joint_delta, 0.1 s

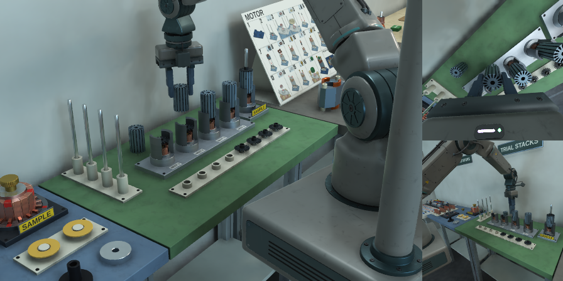R joints 20 47 28 82 -25 57 36, 657 -29 923, 1 -1 -100, -38 -92 0, 39. Torso joints 520. Camera -406 765 1407, 69 -58 -43, -65 -76 -1

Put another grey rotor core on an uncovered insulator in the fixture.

R504436508599512469518462
